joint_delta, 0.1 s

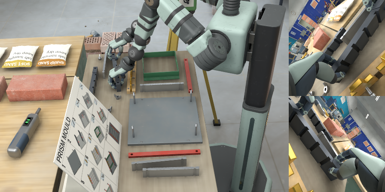R joints 104 17 49 86 9 12 -60, 614 9 34, 21 16 -96, 73 62 27, 14, tips 13 24 104, 18 52 105, 5 50 105, -10 49 103. L joints 132 -10 10 117 23 16 38, 505 181 20, 1 -1 -100, -91 -40 0, 14, tips 13 -24 104, 17 -51 105, 4 -50 105, -11 -48 103. Torso joints 723. Base. Camera -219 1390 1065, 34 -70 -63, -91 -40 -5

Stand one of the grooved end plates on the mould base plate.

R499501500502498503500486t504539478i499476488m499486494r501492496 L500500500500500500500486t505460477i500524488m501512494r501508496 B500500500
